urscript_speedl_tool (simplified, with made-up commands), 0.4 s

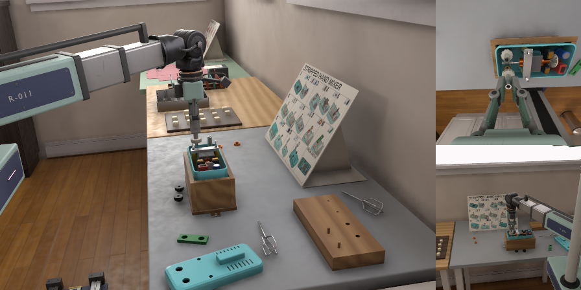R -84 385 1144, 0 100 0, 16 0 -99, 12. Base. Camera 562, -2 36 93, 100 5 0

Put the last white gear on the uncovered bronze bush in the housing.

speedl(in_tool([-0.001, -0.001, 0.020, 0.00, 0.00, 0.00]), a=5)
rq_move(236)
set_base([0.000, 0.000, 0.000])
